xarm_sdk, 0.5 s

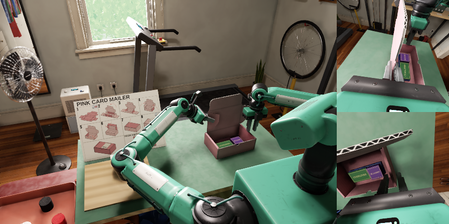R 589 -220 95, -3 4 -100, -6 -100 -4, 24. L 661 -27 146, 1 -84 -55, -100 -2 1, 6. Base. Camera -248 456 844, 81 -23 -54, -28 -96 -2
right.set_servo_cartesian([588.8, -220.2, 94.9, -177.6, 1.9, -3.5])
right.set_gripper_position(189)
left.set_servo_cartesian([661.3, -26.8, 146.3, 179.2, -56.7, -88.0])
left.set_gripper_position(49)
base.move(0.0, 0.0, 0.0)

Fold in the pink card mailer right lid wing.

right.set_servo_cartesian([588.1, -268.2, 135.7, -169.1, 20.5, -34.1])
right.set_gripper_position(133)
left.set_servo_cartesian([661.5, -27.6, 145.3, 179.3, -56.5, -87.9])
left.set_gripper_position(36)
